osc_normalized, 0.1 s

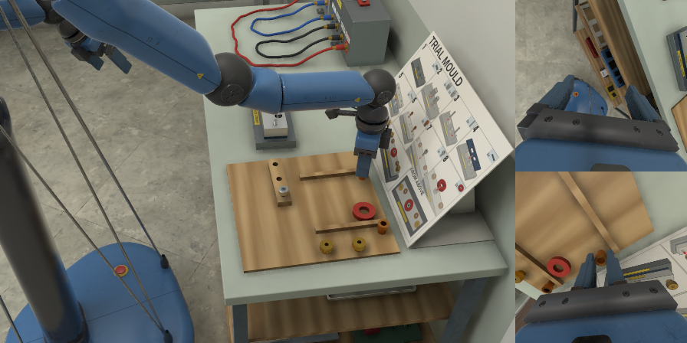R 643 -299 52, 0 0 -100, 63 77 0, 22. L 200 233 124, 49 7 -87, 55 -80 24, 94. Base. Camera 34 -1085 968, 29 66 -69, 92 -40 0

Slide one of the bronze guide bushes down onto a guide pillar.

[-0.015, 0.078, 0.058, 0.000, -0.003, 0.124, 1.00, 0.000, 0.000, 0.000, 0.000, 0.000, 0.000, -1.00, 0.000, 0.000, 0.000]
